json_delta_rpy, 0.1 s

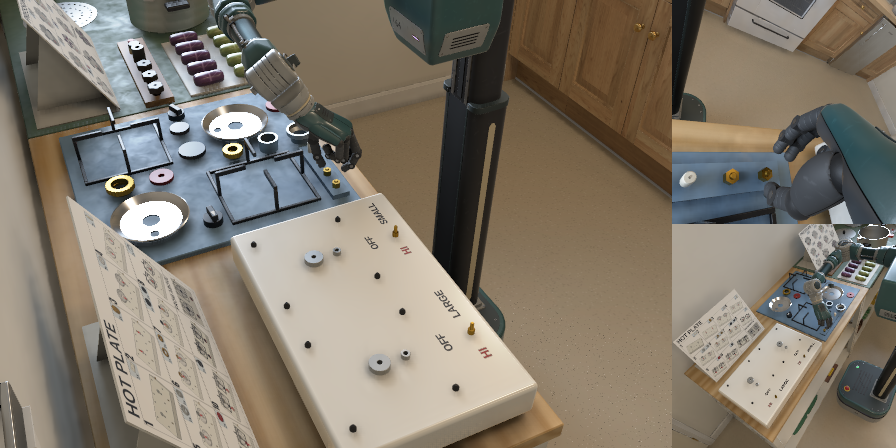R 329 132 939, -1 -1 -100, -84 53 1, 31, tips 15 24 124, 24 70 125, 6 69 125, -10 40 66, -22 39 60. Base. Camera 814 1190 1767, -32 -69 -65, -90 43 -2

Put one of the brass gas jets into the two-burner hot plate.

{"arm": {"position": {"x": -0.3, "y": 0.1, "z": -2.2}}}
